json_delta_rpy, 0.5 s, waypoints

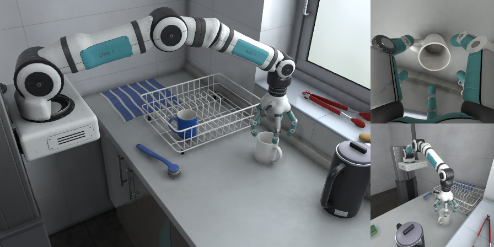R 760 -181 135, 0 0 -100, 51 86 0, 112, tips 0 -64 147, 61 -20 146, 38 52 147, -38 52 147, -60 -20 146. Camera -68 -937 882, 44 71 -56, 85 -52 0

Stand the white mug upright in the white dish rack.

{"arm": {"position": {"x": -3.6, "y": 1.6, "z": -38.9}, "rotation": {"roll": -0.1, "pitch": -0.2, "yaw": 0.1}, "thumb": {"thumb_x": 0.0, "thumb_y": -0.2, "thumb_z": 0.0}, "index": {"index_x": 0.1, "index_y": -0.3, "index_z": -0.1}, "middle": {"middle_x": 0.3, "middle_y": 0.2, "middle_z": 0.0}, "ring": {"ring_x": -0.3, "ring_y": 0.2, "ring_z": 0.0}, "little": {"little_x": 0.5, "little_y": 0.1, "little_z": 0.0}}}
